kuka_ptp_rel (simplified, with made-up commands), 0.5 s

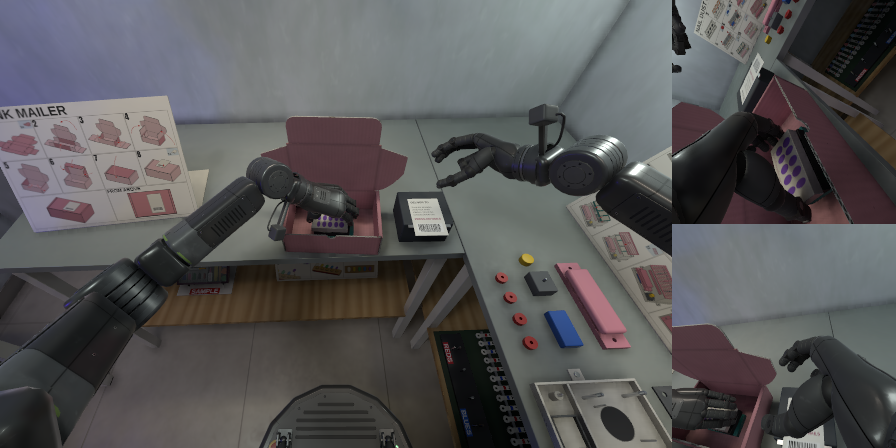R joints 54 67 -54 108 78 -36 61, 524 -214 1004, 11 76 -65, 99 -14 0, 66, tips 15 6 125, 24 87 125, 7 87 125, -10 41 66, -21 40 59. L joints 50 21 -53 82 68 -61 -60, 531 9 831, 34 -5 -94, 7 100 -3, 86, tips 15 8 124, 21 -94 126, 4 -92 126, -12 -90 121, -28 -92 108. Torso joints 300. Base. Head 0 50. Camera 86 -2 1384, 62 0 -79, 0 -100 0

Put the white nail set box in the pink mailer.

R: GRIP(66.8)
L: PTP_REL {A1 -0.11, A2 -0.03, A3 -0.02, A4 -0.27, A5 0.04, A6 0.18, A7 -0.29}
L: GRIP(88.8)
L: SET_thumb({thumb_x 0.9, thumb_y 11.3, thumb_z -2.2})
L: SET_index({index_x 0.0, index_y -3.4, index_z -0.1})
L: SET_middle({middle_x -0.2, middle_y -11.4, middle_z 0.6})
L: SET_ring({ring_x 0.0, ring_y -2.2, ring_z 0.0})
L: SET_little({little_x 0.0, little_y -1.0, little_z -1.0})
